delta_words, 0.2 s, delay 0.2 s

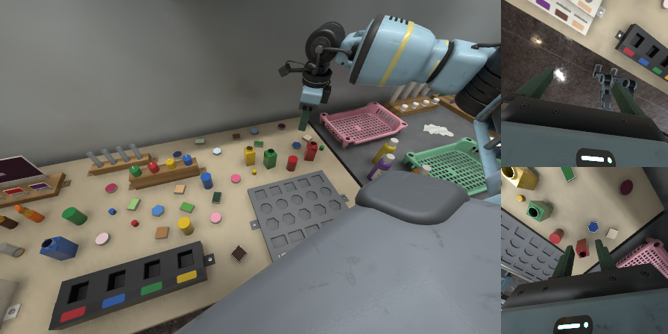R 160 355 477, -2 100 0, 30 1 96, 40. L -423 286 -98, 0 100 0, 85 0 53, 110. Base. Head -32 50. Camera 1264, 0 77 64, 100 0 0

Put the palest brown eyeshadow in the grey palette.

R right 31 down 20 away 41 cw 18 L right 0 B500500500
